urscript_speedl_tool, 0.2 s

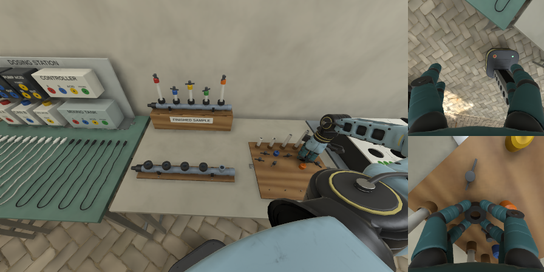R 487 564 388, 0 100 0, -60 0 -80, 13, tips 19 -16 130, 19 14 130, -19 14 130, -19 -15 131. L -463 321 -23, 0 100 0, 87 0 49, 112, tips 19 66 131, 19 -66 131, -19 -66 131, -19 66 131. Base. Head -29 47. Camera 1389, 0 73 68, 100 0 0

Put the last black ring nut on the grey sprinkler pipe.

speedl(in_tool([0.001, 0.000, -0.019, 0.00, 0.00, 0.00]), a=5) # right
rq_move(254) # right
set_thumb([0.000, 0.000, 0.000]) # right
set_index([0.000, 0.006, 0.002]) # right
set_middle([0.000, 0.008, 0.005]) # right
set_ring([0.000, 0.000, 0.000]) # right
speedl(in_tool([0.000, 0.000, 0.000, 0.00, 0.00, 0.00]), a=5) # left
rq_move(0) # left
set_thumb([0.000, 0.000, 0.000]) # left
set_index([0.000, 0.000, 0.000]) # left
set_middle([0.000, 0.000, 0.000]) # left
set_ring([0.000, 0.000, 0.000]) # left
set_base([0.000, 0.000, 0.00])
set_head([0.00, 0.00])
